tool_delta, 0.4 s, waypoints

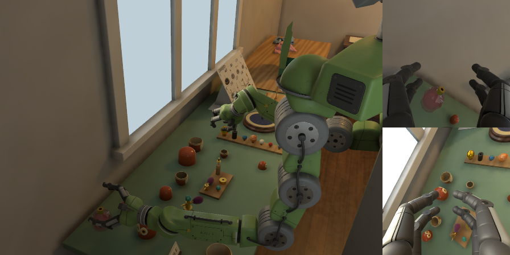R 133 690 1213, -32 74 59, 93 37 4, 26, tips 18 -21 147, 18 21 146, -18 21 147, -18 -21 147. L -279 781 827, -92 9 39, 27 -58 77, 100, tips 18 58 146, 18 -58 147, -18 -58 147, -18 58 147. Base. Camera 1766, 1 51 86, 100 -2 0

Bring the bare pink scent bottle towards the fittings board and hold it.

R486502502515486437501t500499500i500500500m500500500r500500500 L471485496471477547499t500500500i500500499m500500499r500500499 B500500500
